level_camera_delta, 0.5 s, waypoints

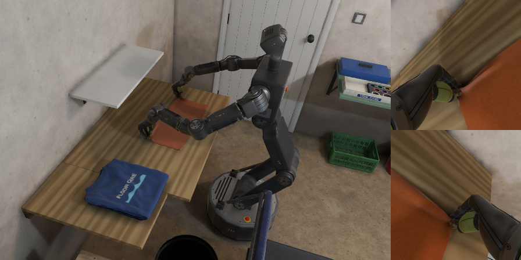R -26 1302 1875, 17 98 -6, -91 18 37, 0, tips 16 38 125, 22 52 126, 5 50 126, -12 47 121, -28 49 109. L -191 1301 1452, 17 98 -8, 91 -19 -36, 0, tips 15 -40 125, 22 -54 127, 3 -50 125, -13 -47 122, -28 -49 110. Base. Camera 1327, 5 65 76, 100 -7 0

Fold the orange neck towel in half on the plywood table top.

R516469494501500501500t506545472i496472485m500486492r500500500l500501500 L516469492501501503500t506454472i496529485m502513492r500500500l500499500 B500500500
